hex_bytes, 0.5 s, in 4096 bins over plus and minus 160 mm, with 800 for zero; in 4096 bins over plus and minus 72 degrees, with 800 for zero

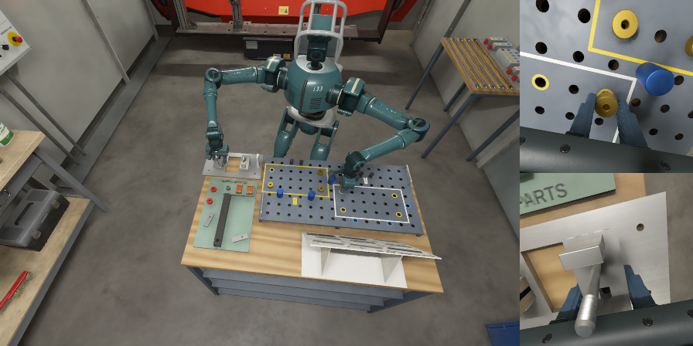R -244 1062 828, 0 100 -1, -99 0 11, 45. L 368 1020 624, 0 100 0, 11 0 99, 29. Base. Camera 1915, -2 82 57, 100 3 0

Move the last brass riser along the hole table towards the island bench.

800800800800800800AEACBF9585EA800800800FF2800800800
